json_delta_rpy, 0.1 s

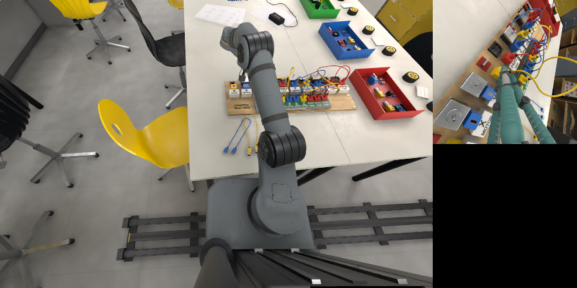R 683 -100 76, 0 -71 -70, 4 -70 71, 18. Base. Head 0 63. Camera 3 169 699, 45 0 -89, 0 -100 0

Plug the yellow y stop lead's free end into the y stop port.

{"arm": {"position": {"x": 0.0, "y": 0.0, "z": -5.1}, "grip": 0.00}}
